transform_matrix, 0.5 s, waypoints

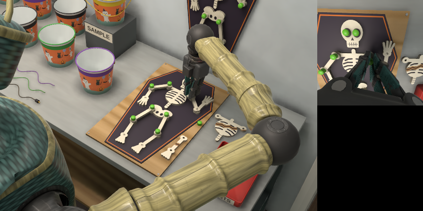R 798 58 56, -1 0 -100, -9 -100 0, 10. Camera -102 -589 1057, 53 48 -70, 70 -71 5
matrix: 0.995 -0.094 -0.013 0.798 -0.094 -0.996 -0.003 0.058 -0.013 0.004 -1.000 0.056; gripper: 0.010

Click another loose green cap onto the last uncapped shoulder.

matrix: 0.996 -0.094 -0.004 0.803 -0.094 -0.996 -0.003 0.060 -0.004 0.003 -1.000 0.056; gripper: 0.000
